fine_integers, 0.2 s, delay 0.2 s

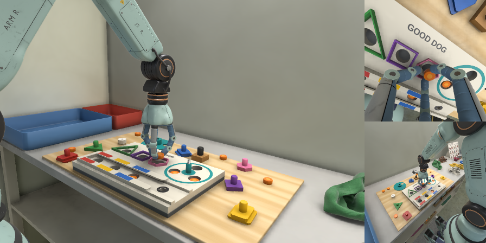R 404 -44 849, 0 0 -100, 4 -100 0, 24, tips 0 -18 145, 19 9 146, -19 10 146. Base. Camera -139 -562 1130, 76 60 -24, 62 -78 3
40427,-4419,84936,-31390,-702,4,2404,0,-1834,14547,1884,893,14577,-1854,958,14611,0,0,0

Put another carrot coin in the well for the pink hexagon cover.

40176,-4170,84037,-31342,-117,73,2053,0,-1836,14543,1591,851,14473,-1519,938,14488,-3,-19,1
